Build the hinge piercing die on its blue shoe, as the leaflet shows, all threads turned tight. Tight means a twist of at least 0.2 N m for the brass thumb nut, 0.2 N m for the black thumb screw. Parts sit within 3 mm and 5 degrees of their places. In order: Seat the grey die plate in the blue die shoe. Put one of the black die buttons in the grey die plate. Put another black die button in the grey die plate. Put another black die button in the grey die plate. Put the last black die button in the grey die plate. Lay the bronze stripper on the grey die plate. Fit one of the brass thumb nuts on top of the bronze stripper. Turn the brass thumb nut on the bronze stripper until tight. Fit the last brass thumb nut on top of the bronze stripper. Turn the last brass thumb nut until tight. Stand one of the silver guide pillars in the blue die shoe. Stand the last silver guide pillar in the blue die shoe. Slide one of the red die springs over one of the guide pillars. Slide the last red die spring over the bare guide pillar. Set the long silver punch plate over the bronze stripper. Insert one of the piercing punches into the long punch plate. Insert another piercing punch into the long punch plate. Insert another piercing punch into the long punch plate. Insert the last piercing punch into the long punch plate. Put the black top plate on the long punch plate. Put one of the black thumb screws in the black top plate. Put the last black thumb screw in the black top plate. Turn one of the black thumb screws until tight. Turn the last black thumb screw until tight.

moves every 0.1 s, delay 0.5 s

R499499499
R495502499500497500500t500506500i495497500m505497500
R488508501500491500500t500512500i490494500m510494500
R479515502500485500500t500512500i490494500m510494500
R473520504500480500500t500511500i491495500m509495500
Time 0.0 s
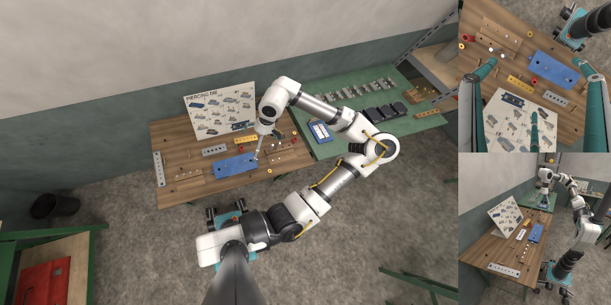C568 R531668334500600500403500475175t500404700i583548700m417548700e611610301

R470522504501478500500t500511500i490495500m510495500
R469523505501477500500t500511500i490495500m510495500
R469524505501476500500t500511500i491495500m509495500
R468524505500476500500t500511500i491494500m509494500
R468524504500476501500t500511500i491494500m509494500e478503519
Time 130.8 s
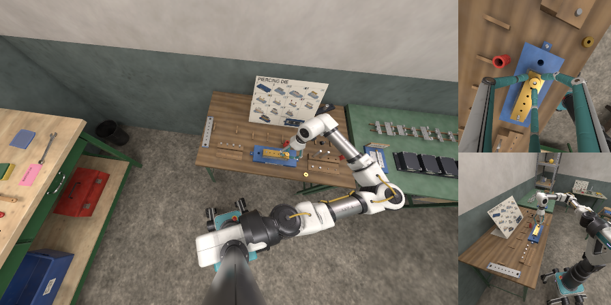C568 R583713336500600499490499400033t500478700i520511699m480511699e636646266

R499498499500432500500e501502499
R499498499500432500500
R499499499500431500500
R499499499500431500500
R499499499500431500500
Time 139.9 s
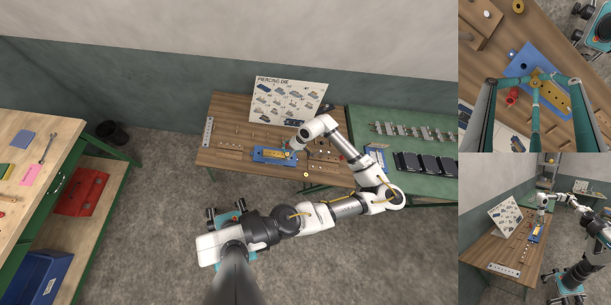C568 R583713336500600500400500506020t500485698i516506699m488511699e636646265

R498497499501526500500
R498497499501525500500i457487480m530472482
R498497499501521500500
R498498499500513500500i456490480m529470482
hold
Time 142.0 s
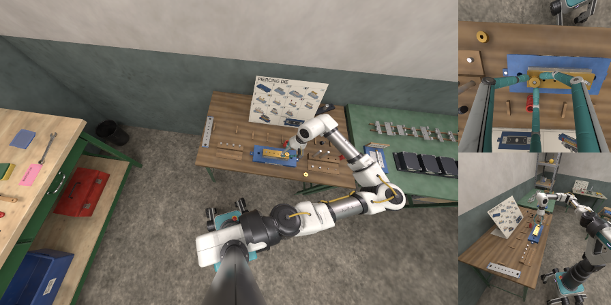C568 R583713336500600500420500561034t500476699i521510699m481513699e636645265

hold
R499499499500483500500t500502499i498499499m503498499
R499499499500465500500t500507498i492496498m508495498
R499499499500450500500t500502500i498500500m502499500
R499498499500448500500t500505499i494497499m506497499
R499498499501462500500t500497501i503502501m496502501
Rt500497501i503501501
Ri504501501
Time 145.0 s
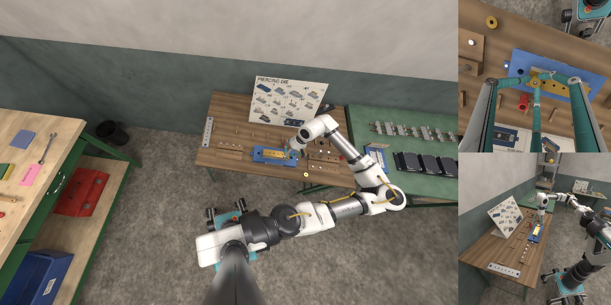C568 R583713336500600500410500544020t500485698i517503698m490514699e636645265

Rt501528489i455499482m526461480
R498498499500501500500
Rt501528489i454501482m526462480
hold
Rt500515495i476498492m517484492
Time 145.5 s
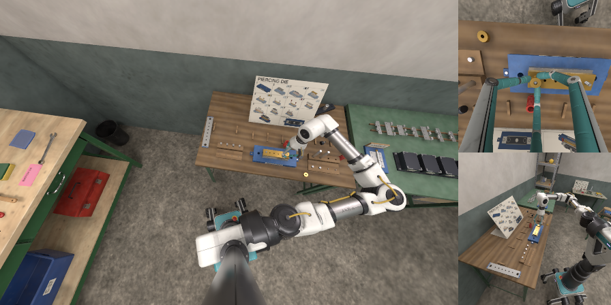C568 R583713336500600500420500560020t500485698i517501698m489512699e636645265

Rt500501500i501497500m502502500
R499498500t500499500i503496500m502503500
Ri503496500m500503500
Rt500499499i502497499m499502500
Rt500499499i503497499m498502500
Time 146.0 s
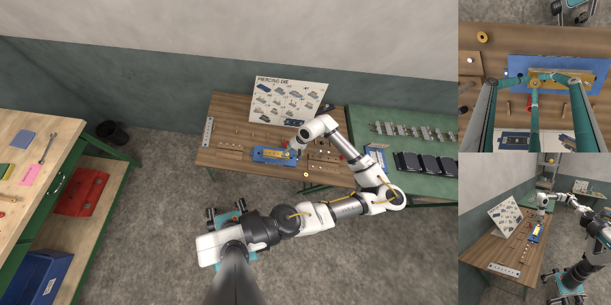C568 R583713336500600500420500560020t500485699i514510699m485508699e636645265

Rt500495500i504503500m494502500
Rt500493501i502506501m495501500
Rt500495501i501506501m496500500
Ri500504500m498499500
hold
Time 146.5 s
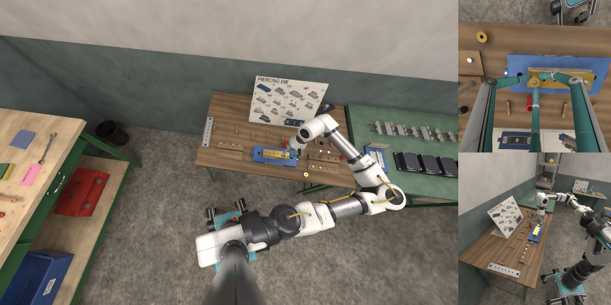C568 R583713336500600500421500561027t500481698i520504699m485512700e636645265

hold
R499498499500482500500t500501500i498500500m502498500
R499498499500464500500t500507498i490495497m510494497
R499498499500450500500t500502500i498500500m503498499
R499499499500449500500t500508498i491495497m509495497
R499499498500463500500t500498502i504502502m495503502
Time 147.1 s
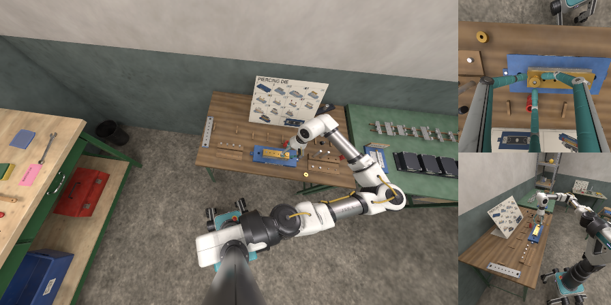C568 R583713336500600500421500561037t500475699i522511699m479512700e636645265

R499499498500480500500t500497501m495504502
Ri505502502m494505502
Rt500503500i498499500m502499500
Rt500505500i495497500m505497500
Rt500505500
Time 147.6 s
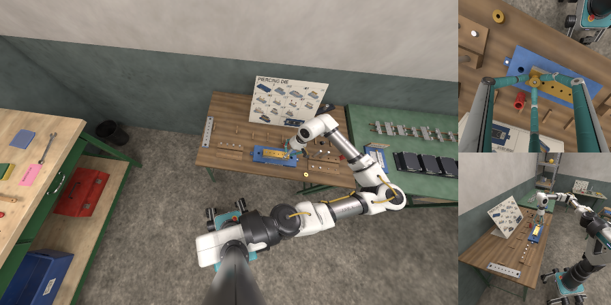C568 R583713336500600500401500512024t500481698i516510698m485508698e637645265

Rt500505500i495497500m505497500
Rt500501500i499499500m505497500
Rt500505498i493496497m507496497
Rt500517494i478488491m521488491
Rt500522491i472484487m527484487
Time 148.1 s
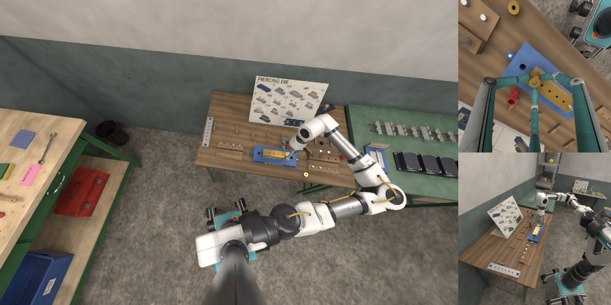C568 R583713336500600500400500501026t500481700i517510700m483510700e637645265

hold
R499498499501507500500
R499498499501514500500t500520493
R499498499500520500500
R499498499500521500500
R499498499500522500500t500523491i467484485m528479485
R499498498500522500500t500526489i462484482m530476483
R499498498500523500500t500528488i458484480m531473481
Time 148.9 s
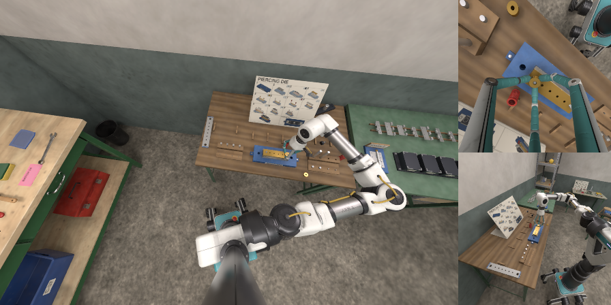C568 R583713336500600500400500508020t500484698i515508699m486509699e637645265

R499497498500523500500i457486480m530472482
R499497499500523500500t500528489i459488481m530469481e501503499
R499498500500521500500i459490481m529467481
R499497500500515500500i458492481m528465481
Ri457494481m526463481
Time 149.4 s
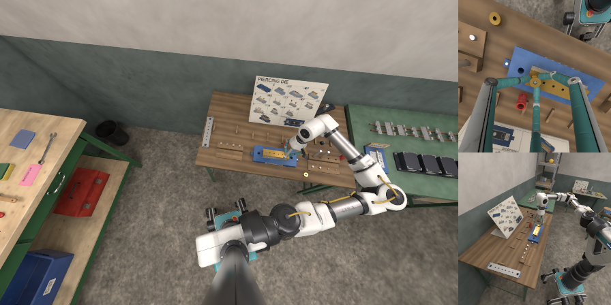C568 R583713336500600500407500538020t500484698i516504699m489513699e636645265

Ri457496481m525461480
Ri457497481m524460480
Rt501527489i457498482m524459480
Rt501528489i456499482m524458480
Rt500514496i479495493m515479492
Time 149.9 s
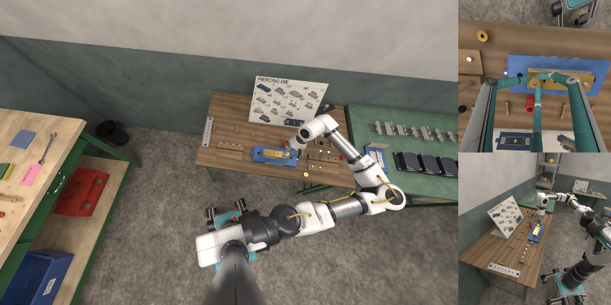C568 R583713336499600500420500560019t500485698i516501698m491515699e636646265

Rt500501500i500499500m501500500
Rt500499500i501501500m499500500
Rt500499500i500502500m498501500
Rt500499499i500502499m497500499
Rt500498500i500502500m497501500
R499499499t500494500i504508500m493500500
Rt500493501i504510500m492498501
Rt500496501i502509500m493497501
Ri500504501m496497501
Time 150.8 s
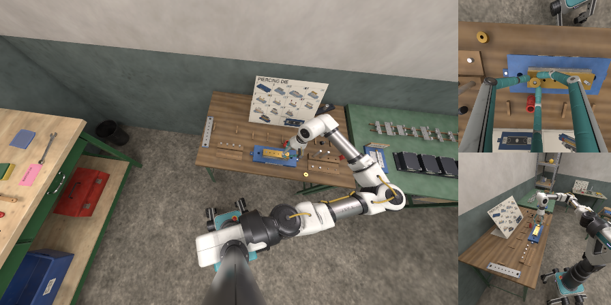C568 R583713336499600500421500561025t500482699i519501699m489516699e637646265

Rm498498500
hold
Ri499500500
hold
hold
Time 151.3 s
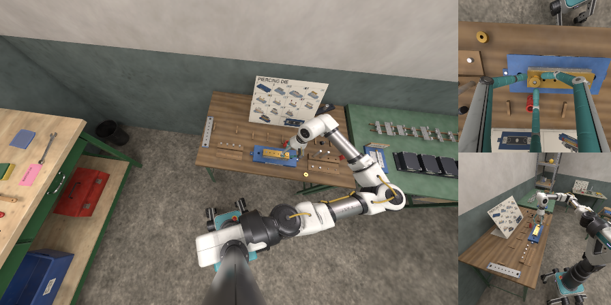C568 R583713336499600500421500561037t500475699i522512699m480514699e637646265

R500489498
R502480496
R511475488501495500500
R521480477500489499500
R533492466500483499500
R540504459500480500500e506488434
R545513455500478500500e503490426
R546516454500478500500e498491428
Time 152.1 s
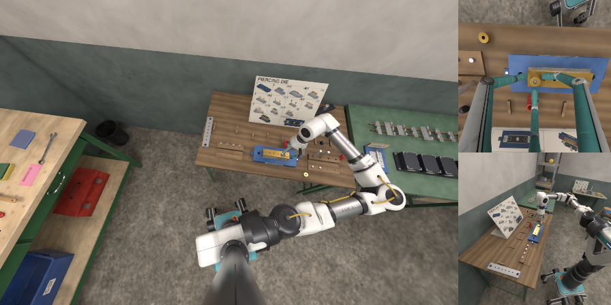C568 R584709335499600500420500560037t500475699i522513700m479512699e637645263

R545519455500478500500e494493432
R541523458500479500500e491495441
R530525469500485500500
R517525481
R506518492
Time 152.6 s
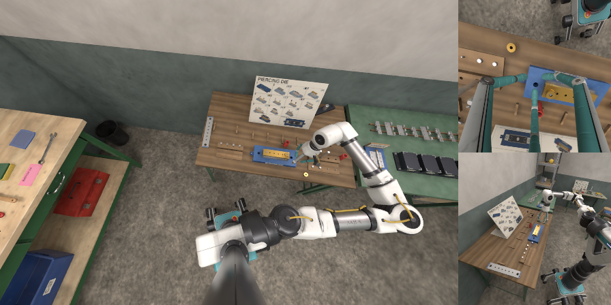C568 R599709322500600500408500539037t500475699i522513700m479512699e638641238

hold
hold
hold
hold
R500505500500499500500
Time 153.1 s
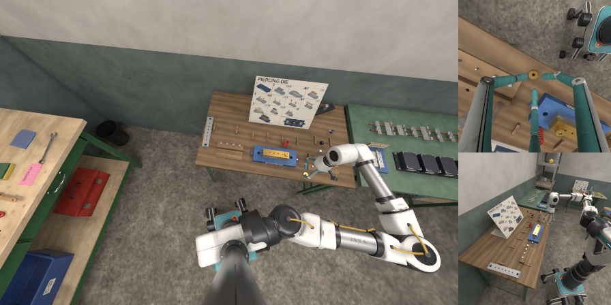C568 R612719308499600500401499517037t500475699i522513700m479512699e635639222

R500511500
R500516500
R499516500
R499511499
hold
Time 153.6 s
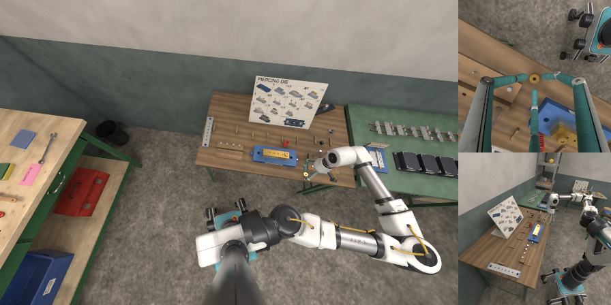C568 R613722308500600500401500517037t500475699i522513700m479512699e635639222

hold
Rt500502500i497498499m502499500
Rt500505500i495497499m504498500
Ri495497500
Rt500505500m504497500
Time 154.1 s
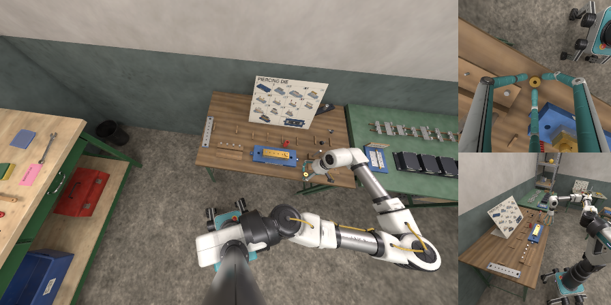C568 R613727308500600500401500516037t500475699i522513700m479512699e636639223

Rt500505500i496498500m504497500
Rt500505500i495497500m504498500
Rt500501500i499499500m501500500
Rt500504498i494496498m506497498
Rt500508497i489493495m511493496
hold
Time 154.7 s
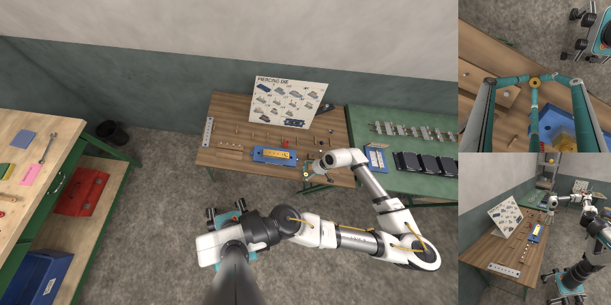C568 R613727308500600500401500516025t500481699i517510700m484510699e636639223

hold
hold
R498489499e500503500
R496479501m510495496e500503500
R488468505500496500500e501502508
R478464511500492500500e504503516
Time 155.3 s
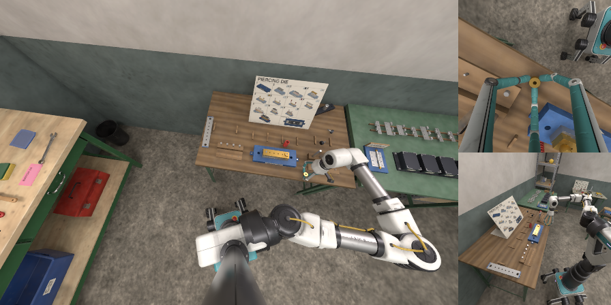C568 R613727308500600500401500516022t500483699i515509699m485508699e636639223

R465468518500485500500
R455475524500481500500
R448482527500478500500
R444485529500478500500
R444486529500477500500
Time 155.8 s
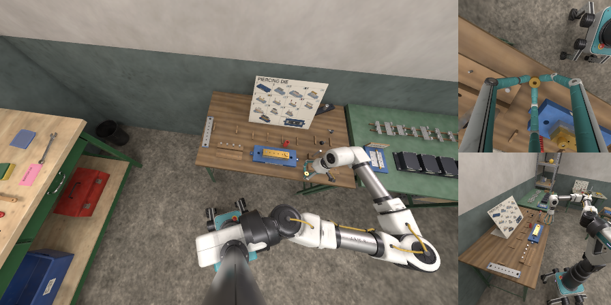C568 R610719310499600500401499513022t500483699i515509699m485509699e636639225

R444486529500477500500
R444486529500477500500
R443486528500477501500
R443486528500477501500
R444487528500477501500
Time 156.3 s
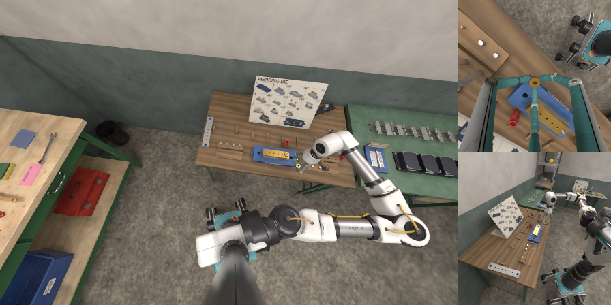C568 R592711320500600500401500486022t500483699i515509699m485509699e638642247

R446490527501477500500
R451494525501479500500
R464504517501485500500
R478513510e491503517
R491513503
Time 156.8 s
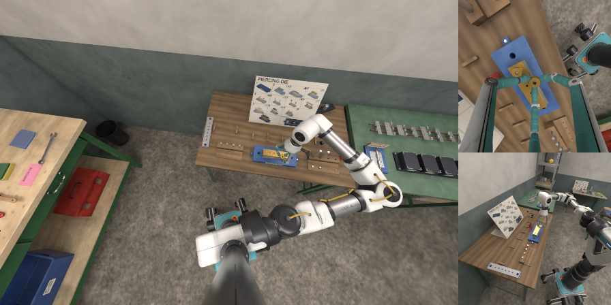C568 R569706333499600499411499454022t500483699i515509699m485509699e633648277

hold
R499502499
hold
hold
hold
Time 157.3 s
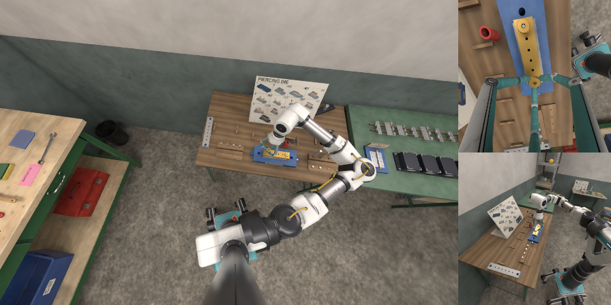C568 R553707341500600499424499435022t500483699i515509699m485509699e626651293

R499499499
R499500499
R499501499
R499502499
hold
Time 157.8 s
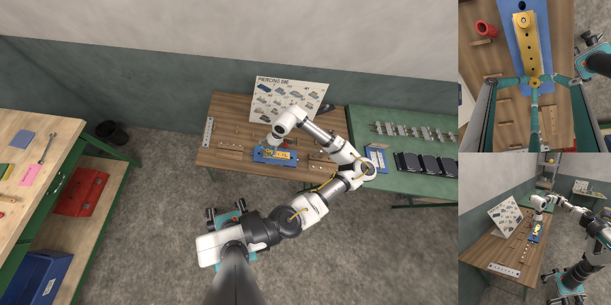C568 R553709341499600500424499435022t500483699i515509699m485509699e626650292

R500502498
R500502498
R500503498
R499503499
R499504499i490495497m509494497
hold
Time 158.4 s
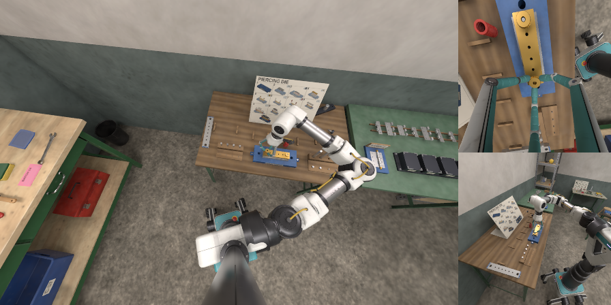C568 R553710341499600500424499435022t500483699i515509699m485509699e626651292

hold
R499499499
hold
hold
R499499499499520500500t500511497i487491495m514492495
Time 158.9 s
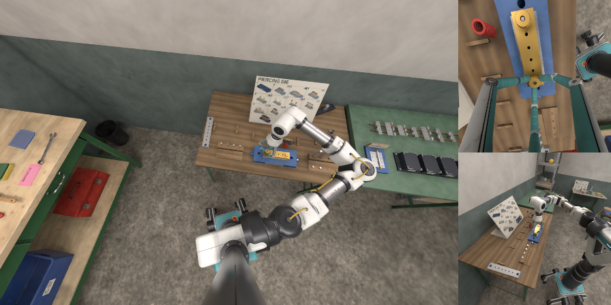C568 R553712341499600500424499435022t500483699i515509699m485508699e626651292

R499499499499541500500t500512496i486490494m515491494
R499499499499557500500
R499499499500563499500i485492494
R499499498500564499500
R499499498500561499500t500509497i488494496m511493496
R499499499500542500500t500503499i496498499m504497499
R499499499500520500500t500499500i501500500m499500500
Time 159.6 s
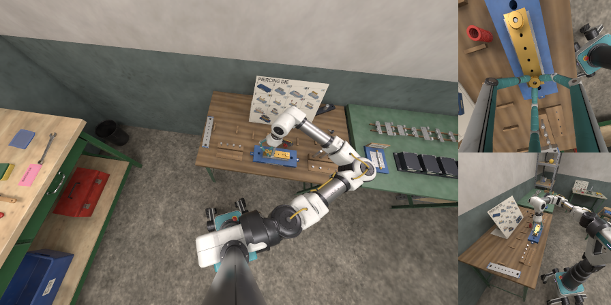C568 R553712341499600499410499457021t500484699i515508699m486509699e626651292

Rt500499500i501500500m499501500
Rt500499500i501501500m498501500
Rt500498500i502501500m498501500
Rt500497500i502502500m498501500
Rt500498500i502501500
